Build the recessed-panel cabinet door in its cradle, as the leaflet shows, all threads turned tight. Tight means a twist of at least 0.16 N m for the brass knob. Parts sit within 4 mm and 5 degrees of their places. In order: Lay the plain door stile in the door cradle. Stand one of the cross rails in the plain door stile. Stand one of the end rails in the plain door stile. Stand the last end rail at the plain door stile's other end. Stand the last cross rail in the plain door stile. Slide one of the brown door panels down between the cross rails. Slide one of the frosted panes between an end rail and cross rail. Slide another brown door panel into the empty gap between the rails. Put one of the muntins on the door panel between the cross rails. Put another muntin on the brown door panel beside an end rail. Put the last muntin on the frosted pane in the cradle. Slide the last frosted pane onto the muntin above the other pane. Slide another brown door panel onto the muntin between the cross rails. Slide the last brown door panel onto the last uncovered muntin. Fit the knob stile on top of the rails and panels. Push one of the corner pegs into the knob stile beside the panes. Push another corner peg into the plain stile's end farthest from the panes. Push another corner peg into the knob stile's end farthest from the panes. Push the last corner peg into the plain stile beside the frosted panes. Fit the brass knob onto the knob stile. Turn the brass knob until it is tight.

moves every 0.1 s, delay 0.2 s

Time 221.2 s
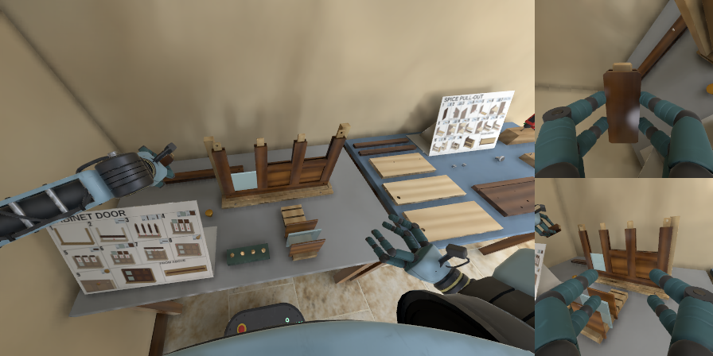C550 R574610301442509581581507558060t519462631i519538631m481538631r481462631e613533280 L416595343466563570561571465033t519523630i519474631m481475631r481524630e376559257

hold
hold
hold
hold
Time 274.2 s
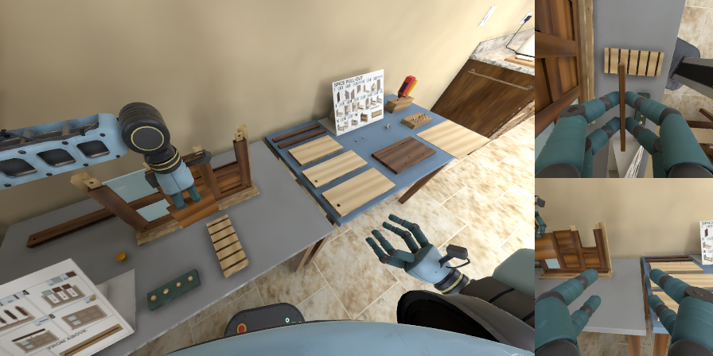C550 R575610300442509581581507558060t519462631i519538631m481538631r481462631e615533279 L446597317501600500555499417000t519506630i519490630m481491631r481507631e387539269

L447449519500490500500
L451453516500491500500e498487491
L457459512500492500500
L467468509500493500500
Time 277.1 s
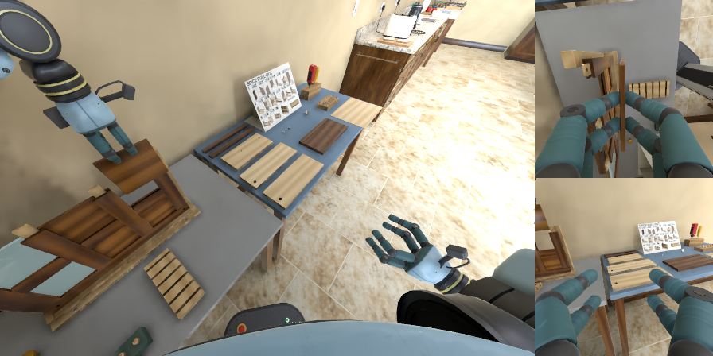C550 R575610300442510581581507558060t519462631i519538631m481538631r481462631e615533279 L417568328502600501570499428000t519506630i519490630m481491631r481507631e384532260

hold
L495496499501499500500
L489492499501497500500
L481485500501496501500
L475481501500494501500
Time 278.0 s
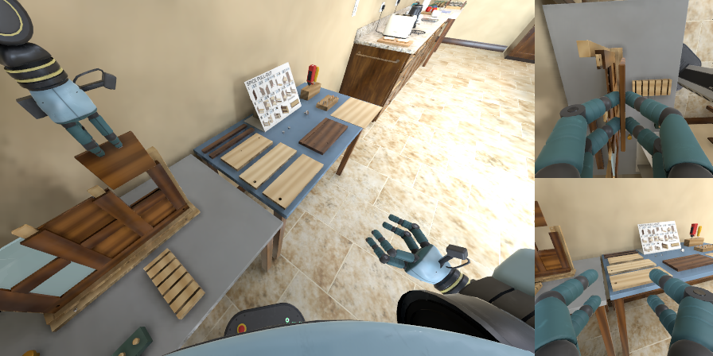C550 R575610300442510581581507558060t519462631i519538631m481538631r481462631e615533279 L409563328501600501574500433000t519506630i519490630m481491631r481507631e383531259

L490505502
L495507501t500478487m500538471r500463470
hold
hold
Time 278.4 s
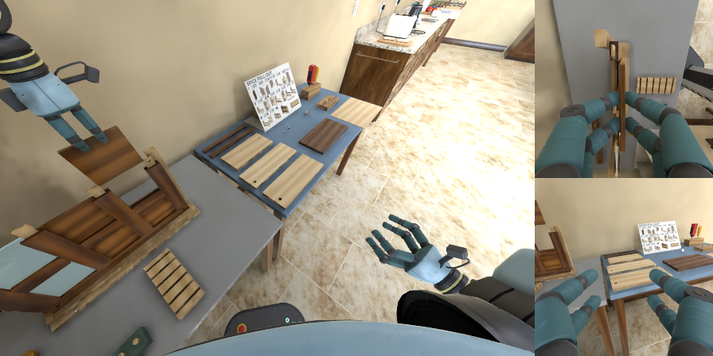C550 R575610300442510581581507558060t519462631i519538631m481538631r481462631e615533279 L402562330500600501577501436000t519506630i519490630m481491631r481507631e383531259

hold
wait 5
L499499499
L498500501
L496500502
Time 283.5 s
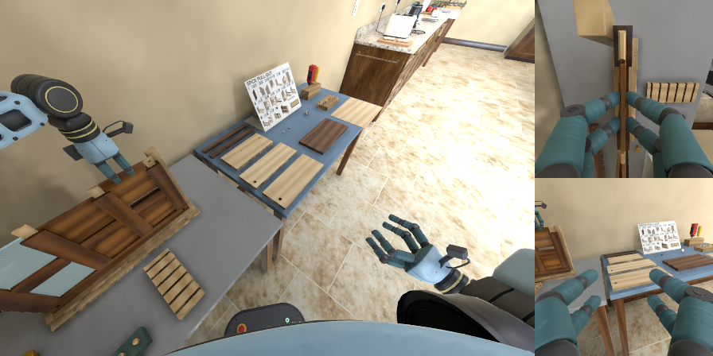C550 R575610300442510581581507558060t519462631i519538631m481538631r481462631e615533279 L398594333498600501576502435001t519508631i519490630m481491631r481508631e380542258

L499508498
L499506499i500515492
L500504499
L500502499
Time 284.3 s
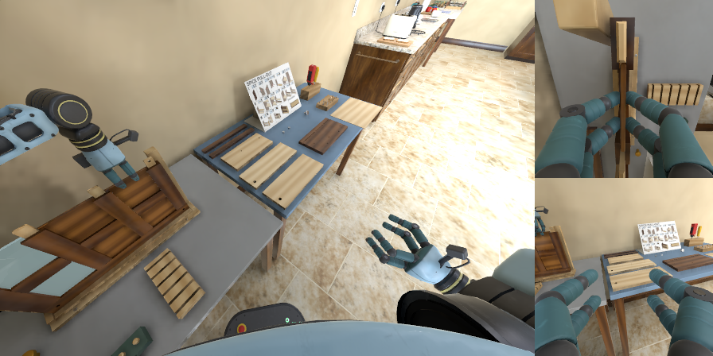C550 R575610300442509581581507558060t519462631i519538631m481538631r481462631e615533279 L397600333498600501576502435001t519508631i519490630m481491631r481507631e380544259

hold
L500500499
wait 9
Lt500495498i500508496m500510496r500490495
Lt500499500i500501500m500501500r500499500
Lt500502500i500498500m500498500r500502500
Lt500504500i500496500m500496500r500504500
Lt500511500i500491500m500491500r500510500
Lt500523499i500478500m500479499r500522499
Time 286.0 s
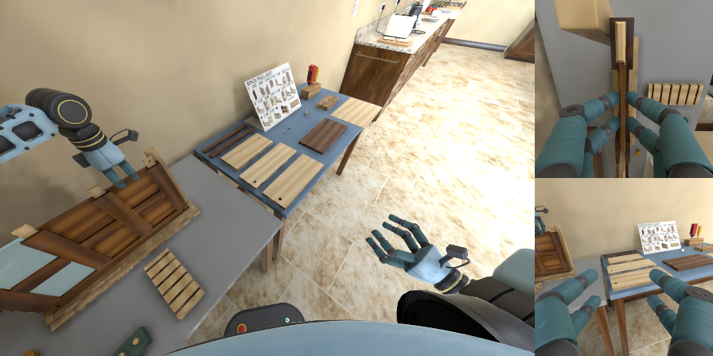C550 R575610300442510581581507558060t519462631i519538631m481538631r481462631e615533279 L398600333498600501576502435004t519509631i519489631m481489631r481509631e380544259

Lt500530500i500469501m500470500r500531500
Lt500531500i500467501m500469500r500533500
Li500479500
L500499499m500488499
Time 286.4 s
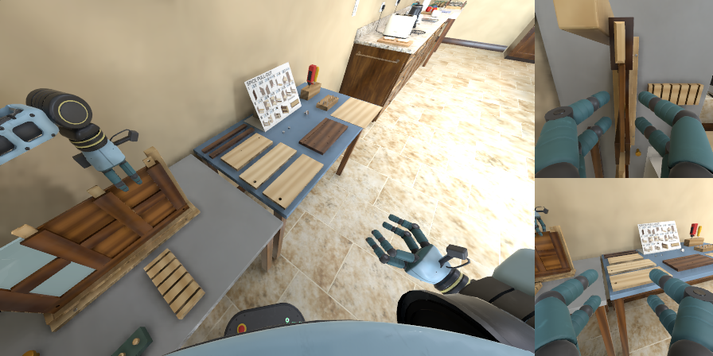C550 R575610300442510581581507558060t519462631i519538631m481538631r481462631e615533279 L398600333498600500576502435043t519530631i519470631m481471632r481527631e380544258

hold
hold
L500498499
L500495499
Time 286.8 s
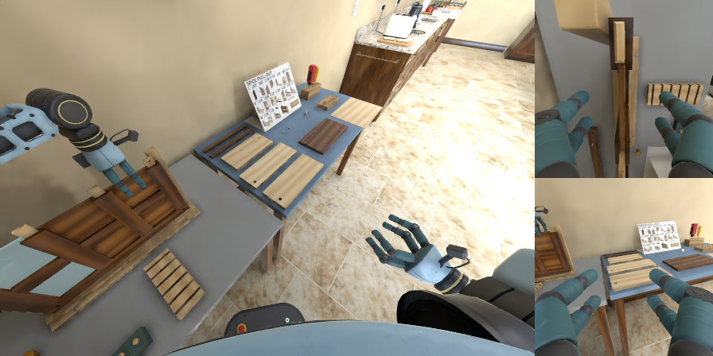C550 R575610300442510581581507558060t519462631i519538631m481538631r481462631e615533279 L398600333498600500576502435084t519550631i519450631m481450631r481550631e380544258

L500487498
L499476498500501499500
L499466497500501498500
L498459496500502497500
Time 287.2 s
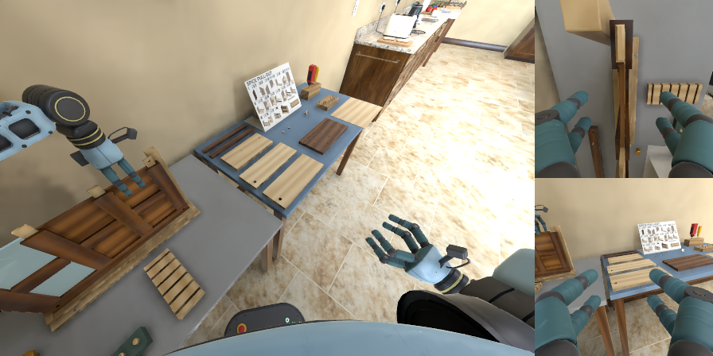C550 R575610300442510581581507558060t519462631i519538631m481538631r481462631e615533279 L398597333498600501576502435084t519550631i519450631m481450631r481550631e380543258

L498459495500502496500
L498466494500503496500
L498476495500503496500
L499487497
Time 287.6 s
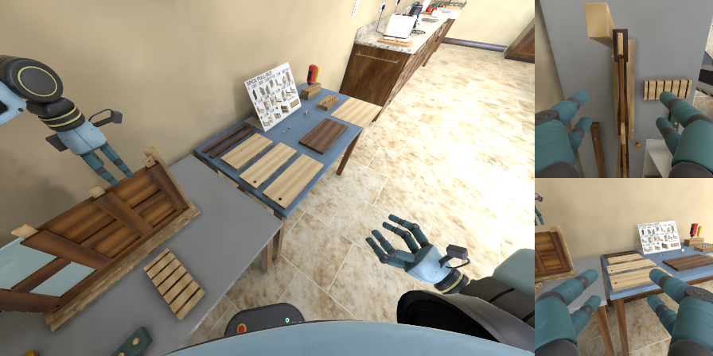C550 R575610300442509581581507558060t519462631i519538631m481538631r481462631e615533279 L397584332502600501574499433084t519550631i519450631m481450631r481550631e380540258

hold
hold
hold
hold
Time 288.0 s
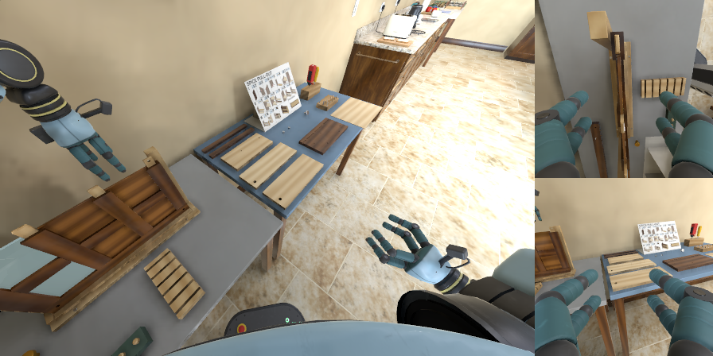C550 R575610300442510581581507558060t519462631i519538631m481538631r481462631e615533279 L397580332505600501573497431084t519550631i519450631m481450631r481550631e380539257

B500502501
B500508505
B499518511
B499529517
B499538523
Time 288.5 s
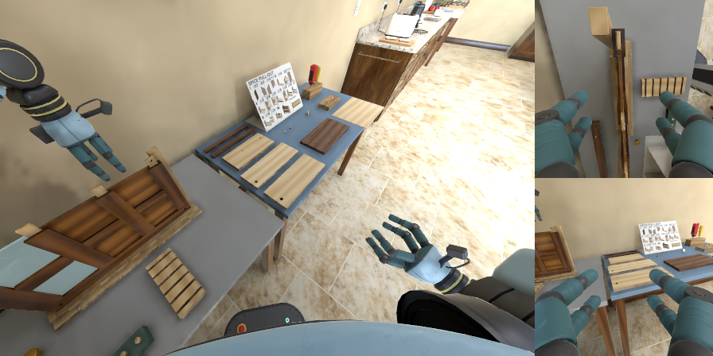C550 R575611300442509581581507558060t519462631i519538631m481538631r481462631e615533278 L397579331504600501573497431084t519550631i519450631m481450631r481550631e380539258

B498546528
B497553532
L500499498 B497558535
B497562537
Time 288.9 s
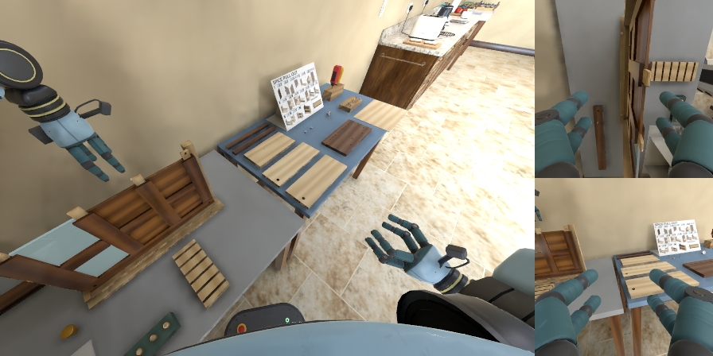C550 R574610300442510581581507558060t519462631i519538631m481538631r481462631e618533278 L396580331505600501573497432084t519550631i519450631m481450631r481550631e383539258

B497564539
B496565539
B496564539
B497561537
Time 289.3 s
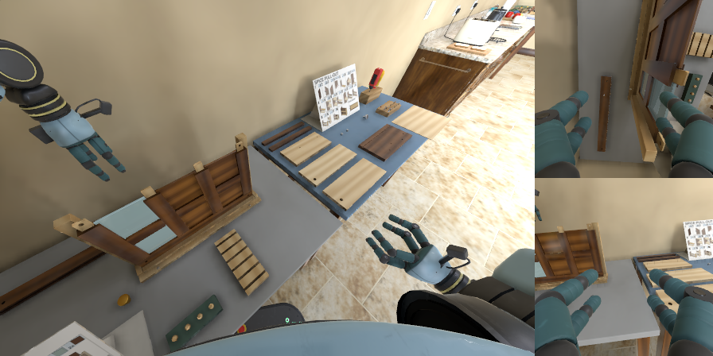C550 R575610300442509581581507558060t519462631i519538631m481538631r481462631e619533277 L397580331504600501573497431084t519550631i519450631m481450631r481550631e384539259

B497556535
B497550531
B498543526
B499535521
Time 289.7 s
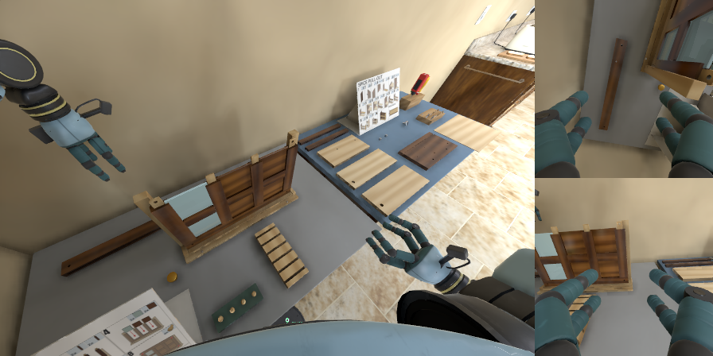C550 R575610300442510581581507558060t519462631i519538631m481538631r481462631e620533278 L397580331505600501573497431084t519550631i519450631m481450631r481550631e384539259

B499526516
B500516510
hold
hold
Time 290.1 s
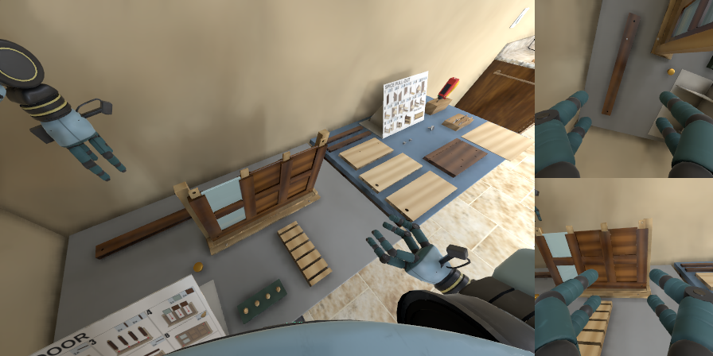C550 R576610300442510581581507558060t519462631i519538631m481538631r481462631e618533279 L397580332505600501573497431084t519550631i519450631m481450631r481550631e383539258

hold
hold
hold
hold
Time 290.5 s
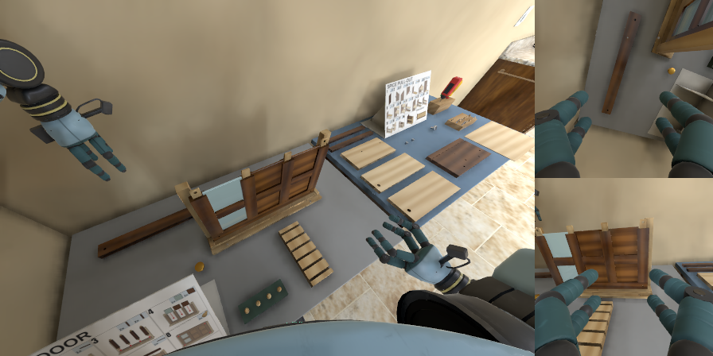C550 R575610300442509581581507558060t519462631i519538631m481538631r481462631e614533279 L397579331504600501573497431084t519550631i519450631m481450631r481550631e379539257

hold
hold
hold
L499505498500501500500
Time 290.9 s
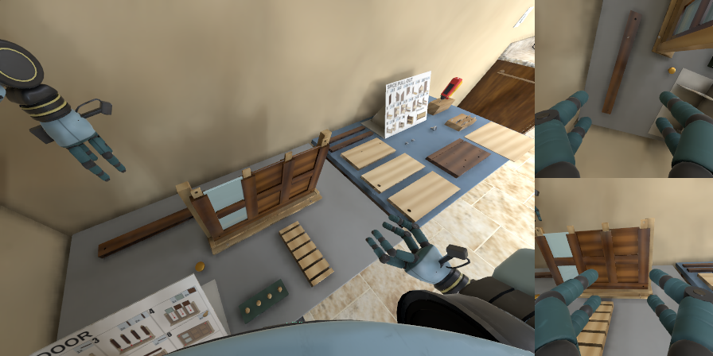C550 R575610300442510581581507558060t519462631i519538631m481538631r481462631e616533279 L397580331505600501573497431084t519550631i519450631m481450631r481550631e381539257

L496513498
L492526497499503500500
L488538497499505500500
L485550497499506500500
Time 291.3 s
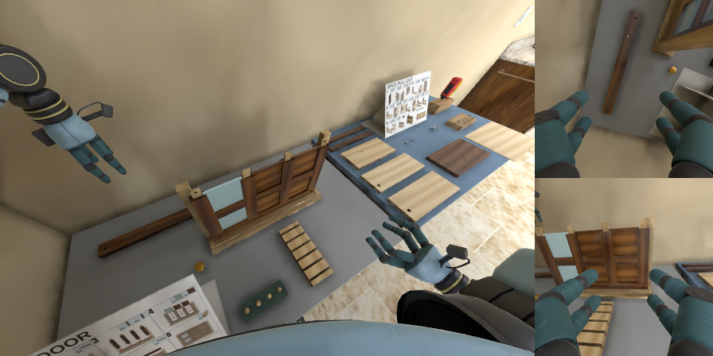C550 R575610300442510581581507558060t519462631i519538631m481538631r481462631e615533279 L396582331505600501572497431084t519550631i519450631m481450631r481550631e380540257

L483560496499507500500
L482566495499508501500
L482569494499509501500e499518499
L482569493500509501500e498516499
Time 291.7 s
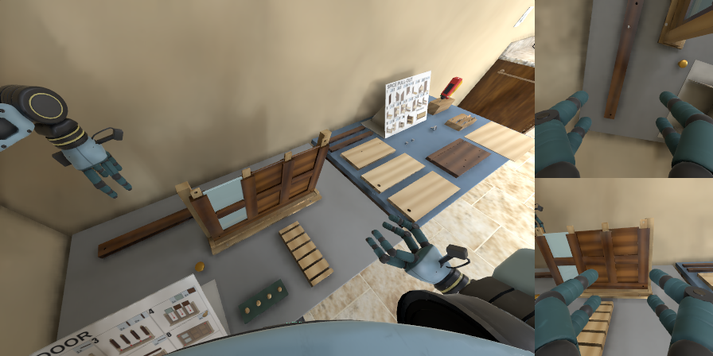C550 R575610300442510581581507558060t519462631i519538631m481538631r481462631e615533279 L391600331505600498567496426084t519550631i519450631m481450631r481550631e379545256

L482569492501509501500
L482569491502509502500
L483568490502508502500
L485565490502508502500
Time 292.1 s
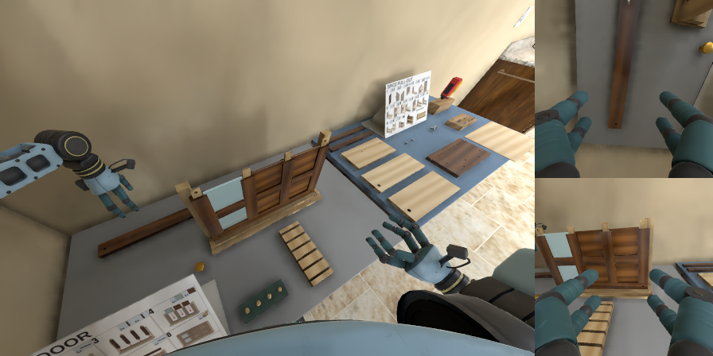C550 R575610300442510581581507558060t519462631i519538631m481538631r481462631e615533279 L385623329503600497559496419084t519550631i519450631m481450631r481550631e378551255

L487561491502507502500
L490552493502505502500
L494541495502503502500
L497528497
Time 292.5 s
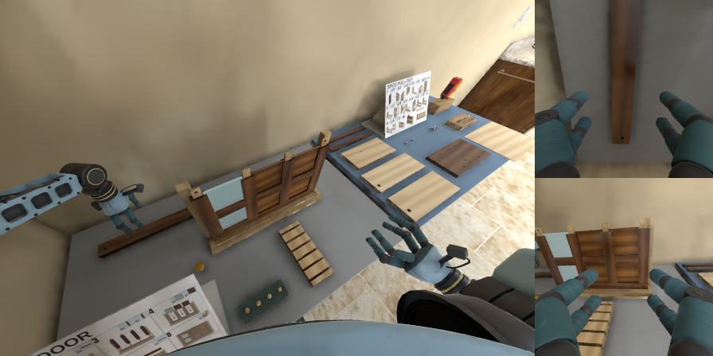C550 R575610300442510581581507558060t519462631i519538631m481538631r481462631e615533279 L380646326501600498551498414084t519550631i519450631m481450631r481550631e379559256

L499518498
Le502501503
L500503499501500500500
hold
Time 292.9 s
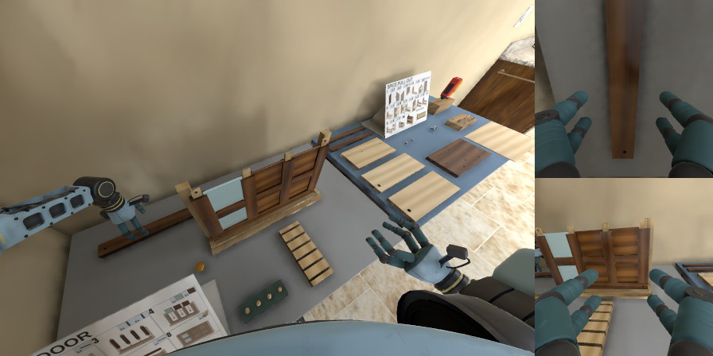C550 R575610300442510581581507558060t519462631i519538631m481538631r481462631e615533279 L379656325500600499549500413084t519550631i519450631m481450631r481550631e381563258

hold
hold
L500503499t500496500i500504500m500505500r500496500
L500506499
L500513499t500496500i500504500m500505500r500496500
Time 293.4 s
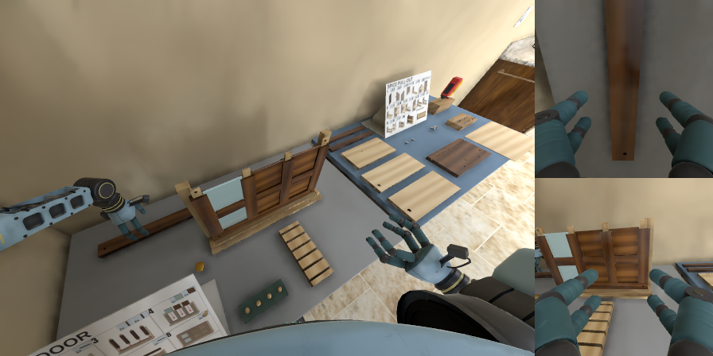C550 R575610300442510581581507558060t519462631i519538631m481538631r481462631e615533279 L379656325500600500549500413084t519550631i519450631m481450631r481550631e381563258

L500519499t500496500i500504500m500505500r500496500
L500525499t500496500i500505500m500505500r500495500
L499527499t500496500m500505500
L500525500t500496500i500505500m500505500r500495500
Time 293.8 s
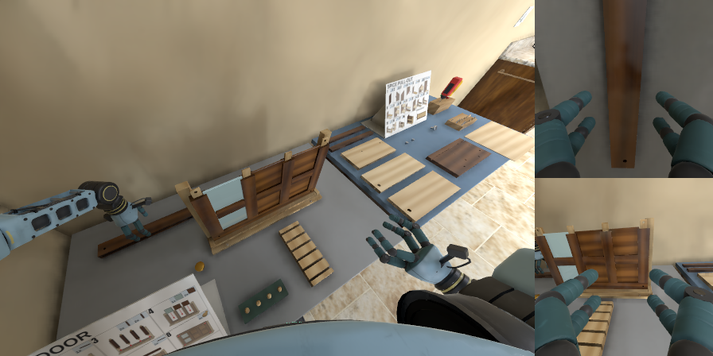C550 R575610300442510581581507558060t519462631i519538631m481538631r481462631e615533279 L379661325500600500550500413074t519545631i519454631m481456631r481546631e382565259

L500521499t500496500i500505500m500505500r500495500
L500515499t500496500i500505500m500505500r500495500
L500509499t500495500i500505500m500505500r500495500
L499504499500500500500t500495500i500505500m500505500r500495500
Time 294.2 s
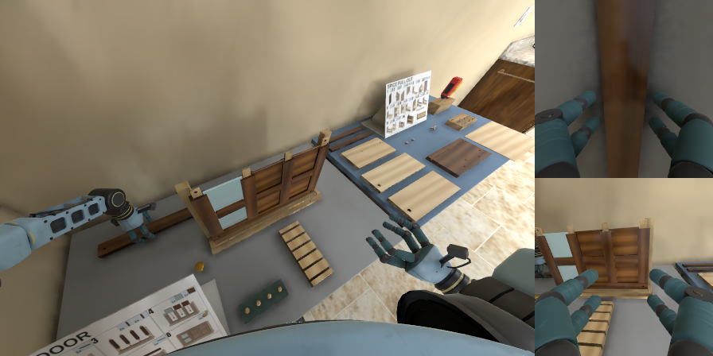C550 R575610300442510581581507558060t519462631i519538631m481538631r481462631e615533279 L378669325500600500549500413064t519540631i519460631m481461631r481540631e385570262

Lt500495500i500505500m500505500r500495500
L500499499t500495500i500505500m500505500r500495500
Lt500495500i500505500m500505500r500495500
Lt500495500i500505500m500505500r500495500
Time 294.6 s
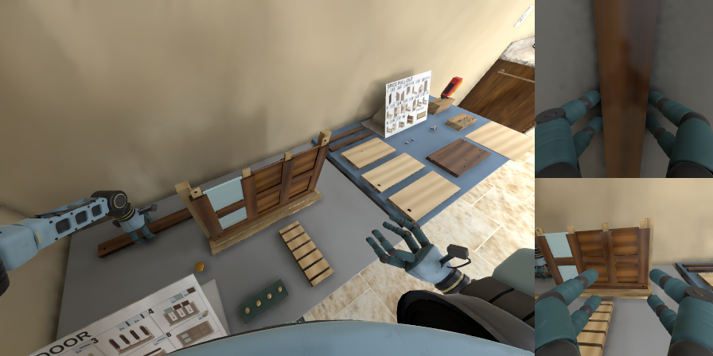C550 R575610300442510581581507558060t519462631i519538631m481538631r481462631e615533279 L378671325500600500549500413053t519534631i519465631m481466631r481535631e386571263

Lt500495500i500505500m500501500r500495500
Lt500499500i500501500r500499500
Lt500489497i500517496m500518496r500483496
L500499499t500478493i500533488m500534488r500467488
L500497499t500470488i500544479m500544479r500457480
L500492499
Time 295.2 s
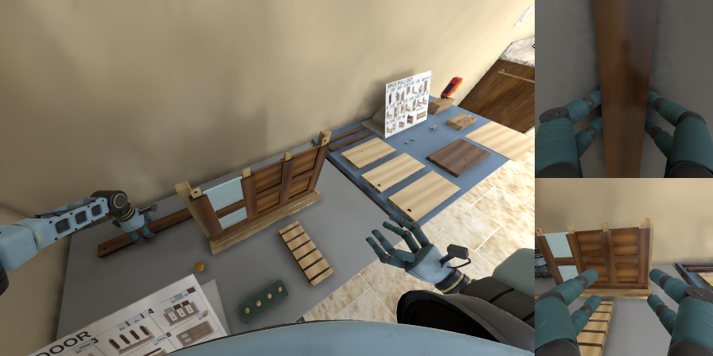C550 R575610300442510581581507558060t519462631i519538631m481538631r481462631e615533279 L378671325500600500549500413044t519530631i519469631m481469631r481530631e386571263

L501484500501501499500r500460481
L504474502503502497500t500473490
L507465505506504494500e487481487
L513456510511507490500
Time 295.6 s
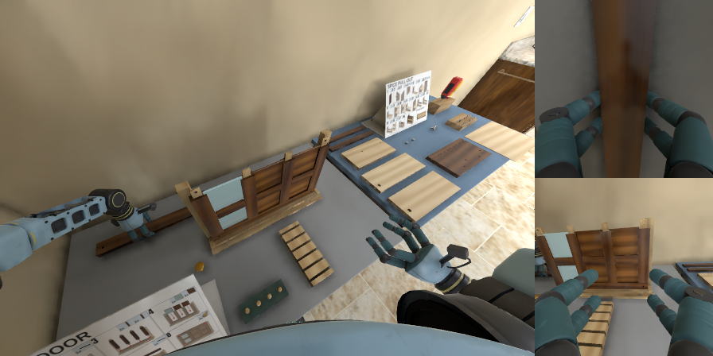C550 R575610300442510581581507558060t519462631i519538631m481538631r481462631e615533279 L378668325500600500549500413042t519528630i519470631m481470631r481528630e385570262

L519451515516510487500
L525450519521513483500
L530450522525515481500
L535449523528515481500
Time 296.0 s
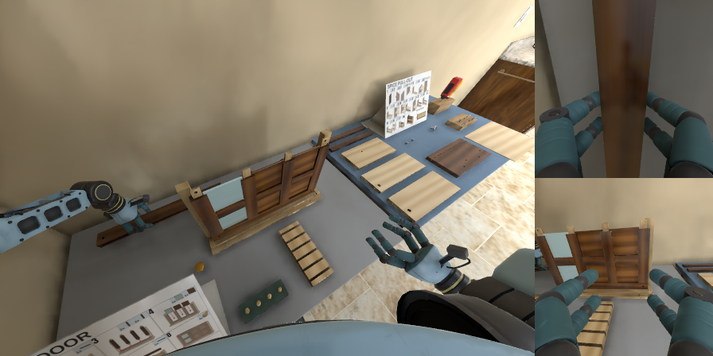C550 R575610300442509581581507558060t519462631i519538631m481538631r481462631e615533279 L383654329511599513541507409042t519528630i519470631m481470631r481528630e380564256

L537447523530515482500
L540445524531514484500
L541444523532513485500
L543443522531512487500
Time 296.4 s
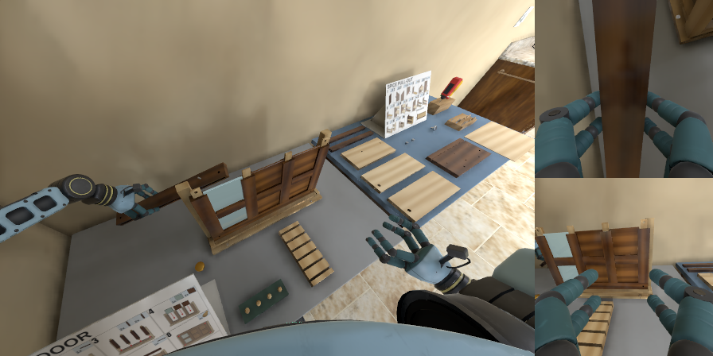C550 R575610300442510581581507558060t519462631i519538631m481538631r481462631e615533279 L396637338535585538529529409042t519528630i519470631m481470631r481528630e376561247

L544442522531511489500
L545442521530510490500e499499496
L545442520529508491500
L546442520528507493500
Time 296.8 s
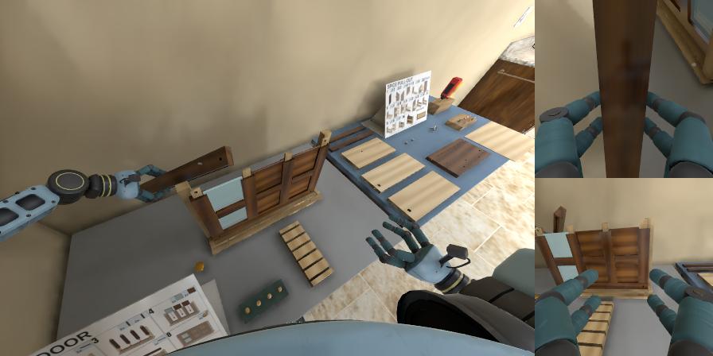C550 R575610300442510581581507558060t519462631i519538631m481538631r481462631e615533279 L411617347552562559522557421042t519528630i519470631m481470631r481528630e375561242

L546443519527506494500
L542447516524505495500
L537454513520504495500
L527465510515502496500
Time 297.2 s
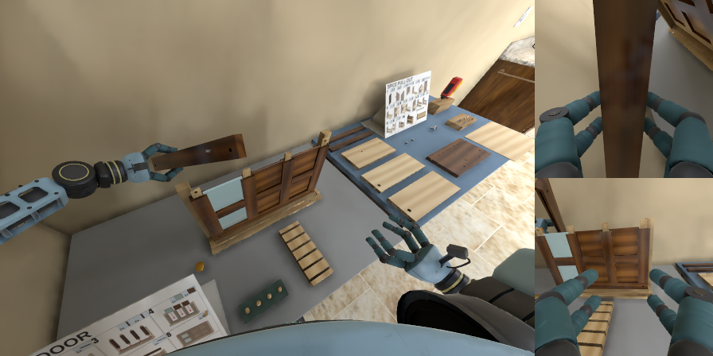C550 R575610300442510581581507558060t519462631i519538631m481538631r481462631e615533279 L426598354561537570521578441042t519528630i519470631m481470631r481528630e375561242

L520475507511501497500e505513507
L510485503
L505493500
hold
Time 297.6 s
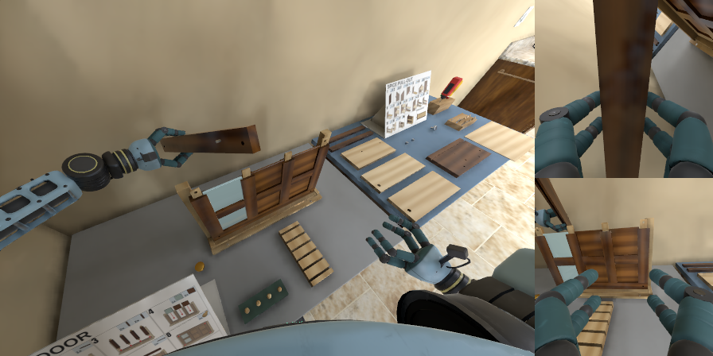C550 R575610300442510581581507558060t519462631i519538631m481538631r481462631e615533279 L435586358564522573522586455042t519528630i519470631m481470631r481528630e376565245

hold
L500499499500500499500
hold
hold
hold
